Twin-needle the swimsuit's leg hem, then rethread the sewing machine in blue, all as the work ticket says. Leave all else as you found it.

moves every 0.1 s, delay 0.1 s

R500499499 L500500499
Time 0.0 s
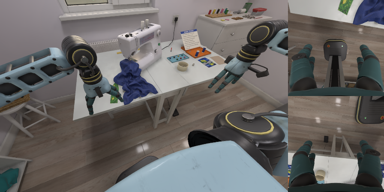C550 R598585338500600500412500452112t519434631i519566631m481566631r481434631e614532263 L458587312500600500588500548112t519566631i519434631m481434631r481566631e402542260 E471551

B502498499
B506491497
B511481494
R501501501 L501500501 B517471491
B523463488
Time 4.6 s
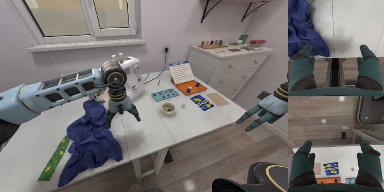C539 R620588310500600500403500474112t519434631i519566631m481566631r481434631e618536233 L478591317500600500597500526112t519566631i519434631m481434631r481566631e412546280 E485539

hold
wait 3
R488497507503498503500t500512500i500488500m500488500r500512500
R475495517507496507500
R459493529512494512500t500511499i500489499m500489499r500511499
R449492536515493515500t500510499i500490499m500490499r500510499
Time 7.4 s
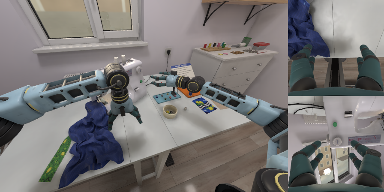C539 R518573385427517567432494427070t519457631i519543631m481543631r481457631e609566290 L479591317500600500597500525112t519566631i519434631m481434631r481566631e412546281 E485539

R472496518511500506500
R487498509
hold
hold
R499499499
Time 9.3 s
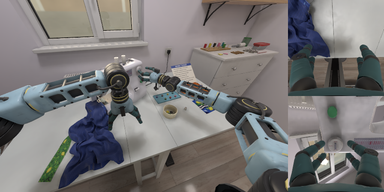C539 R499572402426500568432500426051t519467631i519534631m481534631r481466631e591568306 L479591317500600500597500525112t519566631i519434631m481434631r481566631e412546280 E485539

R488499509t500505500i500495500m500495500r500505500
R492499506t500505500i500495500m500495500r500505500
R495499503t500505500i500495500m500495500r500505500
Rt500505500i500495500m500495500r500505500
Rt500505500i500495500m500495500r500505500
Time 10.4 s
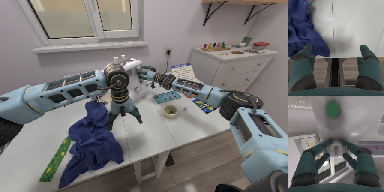C539 R495572406426501568432500426025t519480631i519520631m481525631r481475631e585563310 L479591317500600500597500525112t519566631i519434631m481434631r481566631e412546280 E485539

R499499498502500499500t500518494i500477490m500474490r500526490
R499499498508500493500t500519492i500474488m500471488r500529488
R499499498516499486500t500511496i500482493m500477492r500522492
R497498500526499477500t499507497i500486494m500483494r500516494
R497498499534500470500t499508497i500484494m500482494r500517494
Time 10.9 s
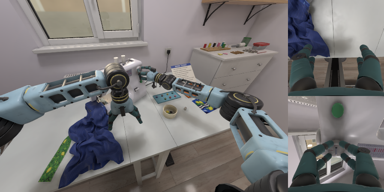C539 R495573406426500567434519427012t519487629i519515629m481520630r481481630e585564310 L479591317500600500597500525112t519566631i519434631m481434631r481566631e412546281 E485539

R496498499538500466500i500483493m500481493r500518493
R496498499540500465500t499510496i500482492m500480492r500520492
R496499499540500464500i500481491m500479491r500521491
R496499499540500464500t499511495i500480490m500477490r500522490
R495499498540500464500t499512495i500479490m500476490r500524490
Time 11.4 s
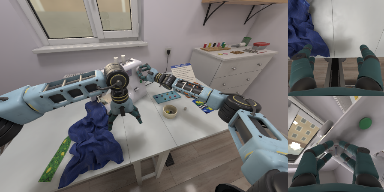C539 R495572406427500568456576452011t519487629i519514629m481519630r481480630e584567310 L479591317500600500597500525112t519566631i519434631m481434631r481566631e412546281 E485539

R495499498540499464500t499513494i500478489m500475489r500525489
R495500498541499463500t499514493i500477488m500474488r500526488
R495500498541499463500t499515493i500476487m500473487r500528487
R495501498540499463500
R495501498540499464500
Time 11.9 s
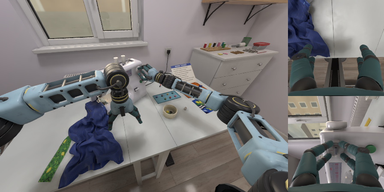C539 R495572406427500568504600505011t520486629i519514629m481519630r481480630e584569309 L479591317500600500597500525112t519566631i519434631m481434631r481566631e412546281 E485539

R495501498540499464500
R495502498540500464500
R494502498540500463500
R494503498540500463500
R495503498540499463500
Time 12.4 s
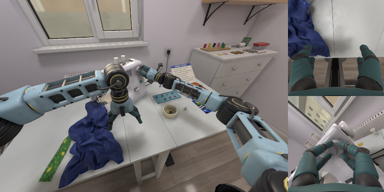C539 R495571406427499568553561558011t520487629i519514629m481519630r481480630e584570310 L479591317500600500597500525112t519566631i519434631m481434631r481566631e412546281 E485539

R495504498539499464500
R495504499534500468500e496510499
R495504499528500474500e496510499
R496505499518500483500e496509500
hold
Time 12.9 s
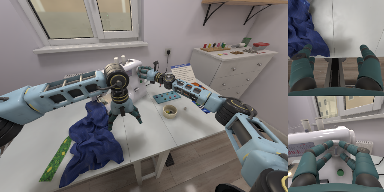C539 R495571406426499568568507573011t520487629i519514629m481519630r481480630e584572310 L479591317500600500597500525112t519566631i519434631m481434631r481566631e412546281 E485539

R496505500
hold
R496505500500499499500
hold
hold
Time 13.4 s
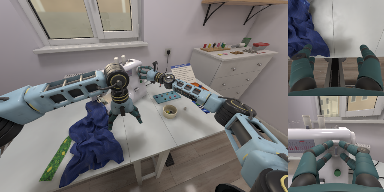C538 R495571406426499567567500574011t520487629i519514629m481519630r481480630e584572310 L479591317500600500597500525112t519566631i519434631m481434631r481566631e412546281 E485539

hold
Rt499513494i500479489m500476489r500525489
Rt499501499i500493497m500489496r500512496
Rt499488501i500510501m500505500r500496500
Rt499483502i500517502m500512501r500489501
Rt499483502i500518502m500514502r500487502
R498500499500500500500t499487501i500515501r500490501
Rt500496500i500507500m500504500r500496500
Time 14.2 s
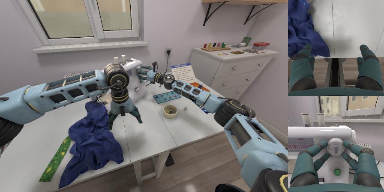C539 R495573406426500567567500574044t519469631i519529631m481529631r481471631e584573309 L479591317500600500597500525112t519566631i519434631m481434631r481566631e412546280 E485539

Rt500501500i500501500r500499500
R504499494t500503500i500497500m500499500r500501500
R510499488
R517499482
R521499478
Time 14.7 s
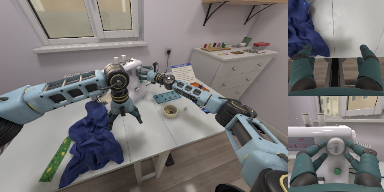C539 R497573404426500567567500574047t518469631i519531631m481530631r481469631e588572307 L479591317500600500597500525112t519566631i519434631m481434631r481566631e412546280 E485539

R519499481
R511499488
hold
hold
hold
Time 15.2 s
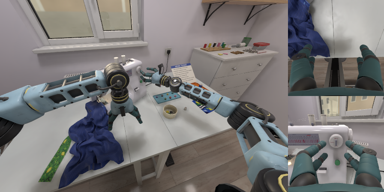C539 R502572399426500567567500574046t518469631i519531631m481530631r481469631e593572303 L479591317500600500597500525112t519566631i519434631m481434631r481566631e412546281 E485539

hold
hold
hold
R499498498
R499498497
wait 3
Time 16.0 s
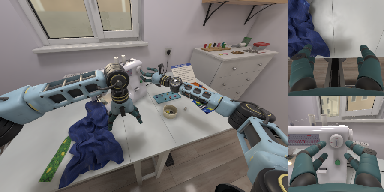C539 R503572398426500567567500574046t518469631i519531631m481530631r481469631e594571303 L479591317500600500597500525112t519566631i519434631m481434631r481566631e412546281 E485539

hold
Lt500495502i500503501m500503501r500497501
Lt500470509i500516506m500516506r500484506
Lt500442507i500534509m500534509r500466509
Lt500423494i500548507m500548507r500452507
Lt500430480i500541503m500541503r500459503
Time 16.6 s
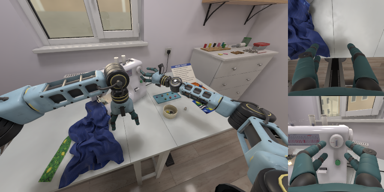C539 R502572398426500567567500574046t518469631i519531631m481530631r481469631e594571303 L479591317500600500597500525053t519524641i519455638m481455638r481545638e412546280 E485539

Li500526500m500526500r500474500
Lt500480488
Lt499494496i500511500m500505499r500495499
Lt496498497i500521494m500506495r500494495
Lt489507500i500518483m500502485r500498485
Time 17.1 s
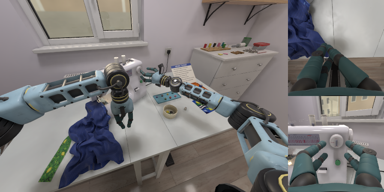C539 R502572398426500567567500574046t518469631i519531631m481530631r481469631e594571303 L479591317500600500597500525000t517484631i519473641m481490639r481510639e412546280 E485539

Lt487512501i500513470m500499472r500501472
Lt488514500i500509471m500495471r500505471
Li500506479
Lt496507500i500499490
Lt498501500
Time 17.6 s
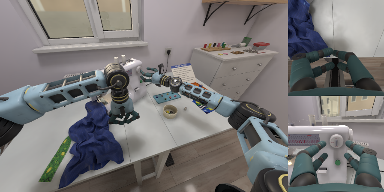C539 R502572398426500567567500574046t518469631i519531631m481530631r481469631e594571303 L479591317500600500597500525000t503499631i519486612m481488608r481512608e412546280 E485539

Li500499497m500499498r500501498
Rt500505500i500495500m500495500r500505500 L502500504501504499500i500501496
L506502513504510498500t499500500i500502497
Rt500505500i500495500m500495500r500505500 L511504524507519496500t499500501i500502498
Rt500505500i500495500m500495500r500505500 L513505534511526493500t499501501i500501499
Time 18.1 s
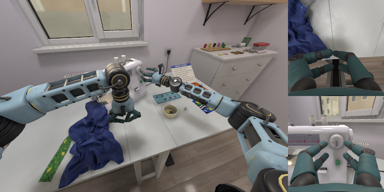C539 R502572398426500567567500574037t518474631i519527631m481526631r481474631e594571303 L481592321502600503599498516000t502499632i519487606m481487606r481513605e414547281 E485539

Rt500505500i500495500m500495500r500505500 L513504539515530490500
Rt500505500i500495500m500495500r500505500 L510502539518530487500
Rt500505500i500495500m500495500r500505500 L506498535521529485500
Rt500505500i500495500m500495500r500505500 L503494529522527483500
R500501498499500499500t500505500i500495500m500495500r500505500 L503491523525525482500
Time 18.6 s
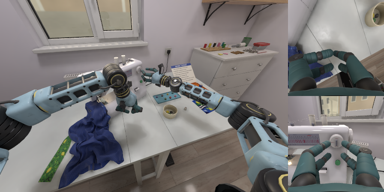C539 R502572398426500567567500574022t518481631i519519631m481519631r481481631e594571303 L486592336524595521594482472000t501500632i519487606m481487605r481513605e411552281 E485539

R502506497497499496500t500505500i500495500m500495500r500505500 L503489518527522481500
R505512496495498493500t500505500i500495500m500495500r500505500 L505489516529519482500
R508517494493497491500t500505500i500495500m500495500r500505500 L508490517532515483500
R510521494491496489500t500505500i500495500m500495500r500505500 L511493522534512486500
R510523494490496488500t500505500i500495500m500495500r500505500 L515497529536508489500
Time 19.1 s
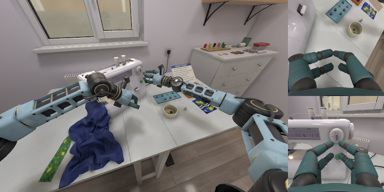C539 R505578397425511565565499576007t518489631i519512631m481512631r481488631e596565303 L489588345553571545578480440000t501500632i519487606m481487605r481513605e400562274 E485539

R510524495490496487500t500505500i500495500m500495500r500505500 L517501539536501493500
R508524497490496487500t500505500i500495500m500495500r500505500 L517504550534492496500
R504523500490496487500i500495500m500495500r500505500 L515506553526483500500
R499522503490496487500t500510495i500485493m500485493r500515493 L509506549516474502500
R493521507490496487500t500516491i500476486m500477486r500524486 L501504537504467503500
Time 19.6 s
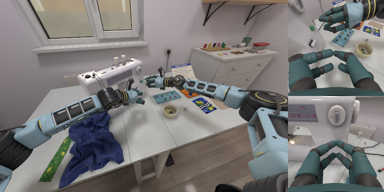C539 R507589396425533557560499580000t518495631i519507632m481506631r481494631e595557305 L496589365548545575584502445000t501500632i519487606m481487605r481513605e408572278 E485539

R487520511491496487500t500509496i500486493m500486493r500514493 L491500524495463502500
R483517513492497489500t500502499i500495498m500496498r500504498 L485500520491466501500
R483513512495498492500i500496498 L484504524490473500500
R485508510497499495500m500496498r500504498 L486509532492482500500
R488505508 L491511536
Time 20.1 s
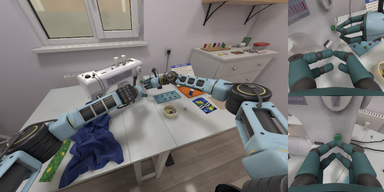C539 R502596401428549549556500583000t518495631i519507631m481506631r481493631e583555311 L491592378513554583599501484000t501500632i519487606m481487605r481513605e424572284 E485539

R490503506t500502499m500496498 L495512535
R492502505500500500500i500496498 L497511531
R494502503r500504498 L497508522
R494501502 L497504512
Ri500498499m500496498
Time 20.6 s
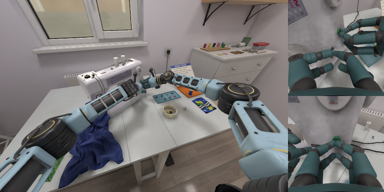C539 R499597404428550549556500583000t518493631i519505630m481506631r481493631e579556313 L489596390510555583599501487000t501500632i519487606m481487605r481513605e433571286 E485539

Rt500510495i500489495m500486493r500514493 L498500501
Rt500524485i500469478m500467475r500534475
Rt500535472i500457456m500455453r500545453
Rt500535470i500456452m500455449r500545449
Ri500456453m500455450
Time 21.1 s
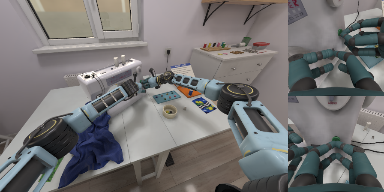C539 R499597404428549549557500582000t518495630i519504628m481504630r481495630e579556313 L489596390510555583599501487000t501500632i519487606m481487605r481513605e433571286 E485539

Rt501535471r500545450
hold
Ri500456453m500455450
hold
hold
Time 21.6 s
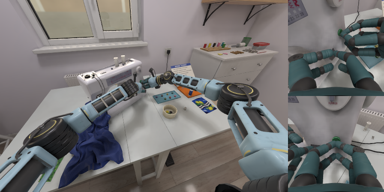C539 R499597404428549549557500582000t519496629i519504628m481504630r481496630e579556313 L489596390510555583599501487000t501500632i519487606m481487605r481513605e433571286 E485539

hold
hold
hold
hold
hold
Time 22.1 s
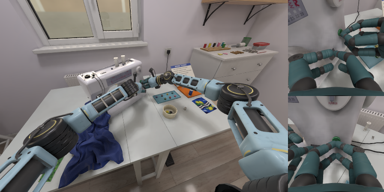C539 R499597404428549549557500582000t519496629i519504628m481504630r481496630e579556313 L489596390510555583599501487000t501500632i519487606m481487605r481513605e433571286 E485539

hold
hold
hold
hold
hold
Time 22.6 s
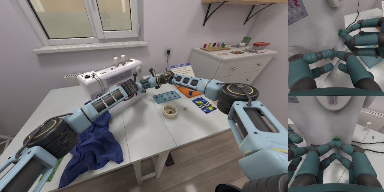C539 R499597404428549549557500582000t519496629i519504628m481504630r481496630e579556313 L489596390510555583599501487000t501500632i519487606m481487605r481513605e433571286 E485539

hold
hold
hold
hold
hold
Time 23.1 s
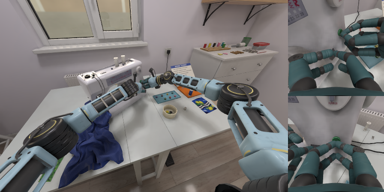C539 R499597404428549549557500582000t519496629i519504628m481504630r481496630e579556313 L489596390510555583599501487000t501500632i519487606m481487605r481513605e433571286 E485539

hold
hold
hold
hold
hold
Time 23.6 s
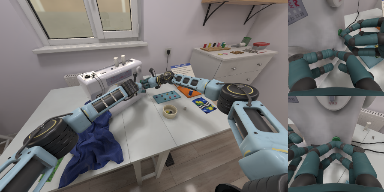C539 R499597404428549549557500582000t519496629i519504628m481504630r481496630e579556313 L489596390510555583599501487000t501500632i519487606m481487605r481513605e433571286 E485539

hold
hold
hold
hold
hold
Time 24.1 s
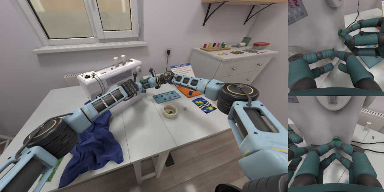C539 R499597404428549549557500582000t519496629i519504628m481504630r481496630e579556313 L489596390510555583599501487000t501500632i519487606m481487605r481513605e433571286 E485539

hold
hold
hold
hold
hold
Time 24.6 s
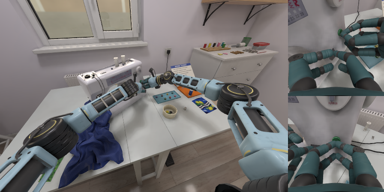C539 R499597404428549549557500582000t519496629i519504628m481504630r481496630e579556313 L489596390510555583599501487000t501500632i519487606m481487605r481513605e433571286 E485539

hold
hold
hold
hold
hold
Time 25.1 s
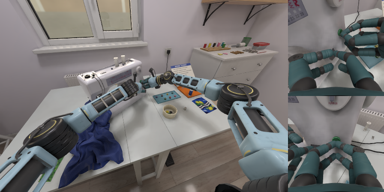C539 R499597404428549549557500582000t519496629i519504628m481504630r481496630e579556313 L489596390510555583599501487000t501500632i519487606m481487605r481513605e433571286 E485539

hold
hold
hold
hold
hold
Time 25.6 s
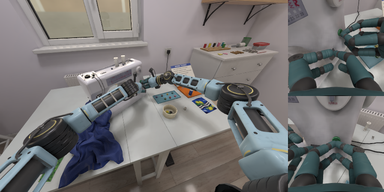C539 R499597404428549549557500582000t519496629i519504628m481504630r481496630e579556313 L489596390510555583599501487000t501500632i519487606m481487605r481513605e433571286 E485539

hold
hold
hold
hold
hold
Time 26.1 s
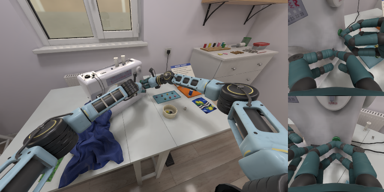C539 R499597404428549549557500582000t519496629i519504628m481504630r481496630e579556313 L489596390510555583599501487000t501500632i519487606m481487605r481513605e433571286 E485539

hold
hold
hold
L498504499
L498508499
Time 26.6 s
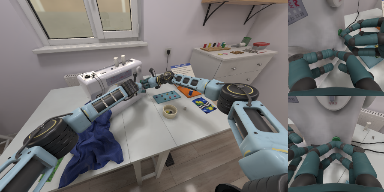C539 R499597404428549549557500582000t519496629i519504628m481504630r481496630e579557313 L489596390510555583599501487000t501500632i519487606m481487605r481513605e433571286 E485539

L498512500
L499512500
L498514500
L498514500
Lt500499500
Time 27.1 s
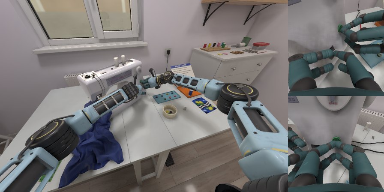C539 R499597404428550549557500582000t519496629i519504628m481504630r481496630e578557313 L489601390511555583599500487000t501500633i519487606m481487605r481513605e433573286 E485539

hold
hold
L497505501
hold
Lt499499499
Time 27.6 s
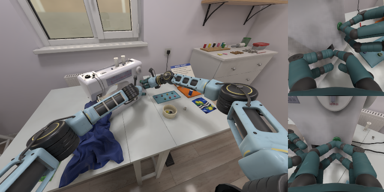C538 R499597404428550549557500582000t519496629i519504628m481504630r481496630e578557314 L489601390511554583599500487000t502500633i519487606m481487605r481513605e433573286 E485539

hold
Lt498499498
hold
Lt498498498
Lt498497498
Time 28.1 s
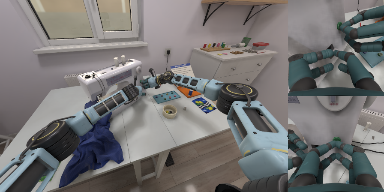C538 R499597404428549549556500583000t519496629i519504628m481504630r481496630e578557314 L489601390511554583599500487000t502500632i519487606m481487605r481513605e433573286 E485539

hold
L496504501499499500500
Lt498496498
hold
Lt497497498
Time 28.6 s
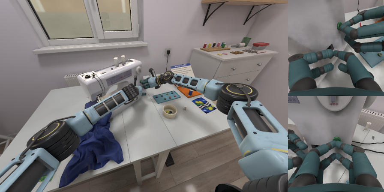C538 R499597404428549549556500583000t519496629i519504628m481504630r481496630e578557314 L489601390511554583599500487000t502500632i519487606m481487605r481513605e433573286 E485539

hold
hold
hold
hold
R501499496
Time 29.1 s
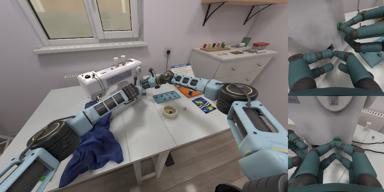C538 R499597404428549549556500583000t519496629i519504628m481504630r481496630e578557314 L489601390511554583599500487000t501500632i519487606m481487605r481513605e433573286 E485539

R506497491
R514493485
R520491480 L496503501t498496498
R525489476i500455453 L496497501
R526488475 L496489500
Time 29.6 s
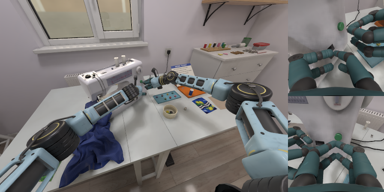C539 R504595399429550549557500582000t519496629i519504629m481504630r481496630e584554311 L490601390511555583599500487000t501501633i519487606m481487605r481513605e434573286 E485539

R519490481 L497481493
Ri500455452 L497477483
L499477472
Rt500533474i500457456m500456454r500544454 L501478466t500501500
Rt500529479i500462465m500461463r500539463 L502484472
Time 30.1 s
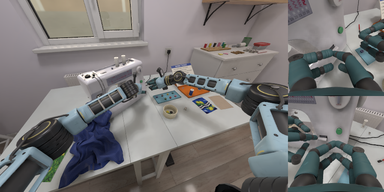C539 R510592393429550549556500583000t519496630i519504629m481504630r481496630e594552304 L489593383510555583599500488000t501497632i519487606m481487605r481513605e428571285 E485539

Rt500524484i500467474m500467472r500534472 L501491483t500503501
Rt500518489i500474482m500474480r500527480
Rt500512493i500483489m500482488r500518488
Rt500506497i500492495m500491494r500509494 L499499499
Rt500499500i500501500m500500499r500500499
Ri500501500r500500499
hold
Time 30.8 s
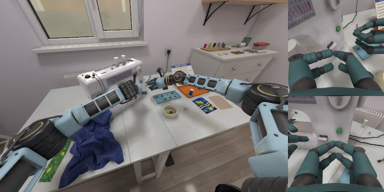C539 R510592393428550549556500583000t519493630i519507629m481507629r481493629e594552305 L490591379510555583599500488000t501500632i519487606m481487605r481513605e425571285 E485539

Rm500499499r500501499 L499499498
Rt500498501i500504502m500504502r500496502
hold
Rt500499500i500502501m500502501r500498501 L499499498
Rt500501500i500499500m500499500r500501500
Rt500502500i500498500m500498500r500502500
Rt500498500i500501500m500502500r500499500
Rt500514492i500478487m500478487r500522487 Lt501503501i500499503m500499503r500501503
Rt500527481i500461467m500461467r500539467 Lt505519505i500488515m500488515r500512515
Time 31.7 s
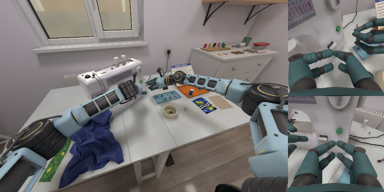C539 R510592393428550549556500583000t519492630i519508631m481509630r481491631e594552305 L490591379510555583599500488000t501500633i519487606m481487606r481513606e425571284 E485539

Rt500532473i500457453m500457453r500543453 Lt511541505i500469525m500469525r500531525
Rt500530474i500459454m500459454r500541454 Lt514555499i500457522m500457522r500543522
Rt500528475i500460455m500460455r500540455 Lt512545494i500462512m500462512r500538512
Rt499527476m500461456r500539455 Lt507527493m500477503r500523503
Rt499526477i500461456m500462456 Li500486499m500486499r500514499
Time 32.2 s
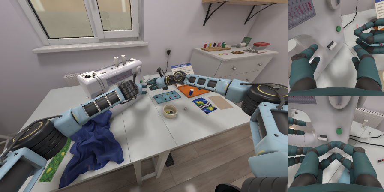C539 R510592393428550549556500583000t519495627i519504628m481504628r481496628e594552305 L490591379510555583599500488105t517562633i519441633m481441632r481559632e425571284 E485539

Ri500463456r500538456
Rt500526477i500464457m500463456r500537456 Lt501502499i500496499
Rt500523480i500466462m500465461r500534461
Rt500518486i500471472m500471471r500530471
Rt500513491i500478481m500477480r500523480
R502495497498501503500t500508496i500484488m500483487r500518487e501498499 L496497493501502499500
R507486495495504509500t500483508i500514508m500513507r500487507 L489495482502507499500
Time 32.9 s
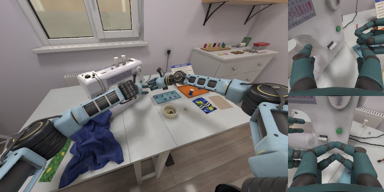C539 R510592393428550549556500583000t518494625i519503625m481505625r481495626e594552305 L490591379510555583599500488112t519566631i519434631m481434631r481566631e425571284 E485539

R513475492491507517500t500446510i500552511m500551511r500449511 L480492468504513498500
R518466489486510524500t500437503i500565505m500564505r500436505 L471489455505518498500e438512470
R522461489483512528500i500554497m500553497r500447497 L466487446506521497500e430510459
R524459490481512530500t500482494i500528493 L463486441507523497500
R524459492481513531500t500497498i500510496m500510496r500490496 L462487440507523497500
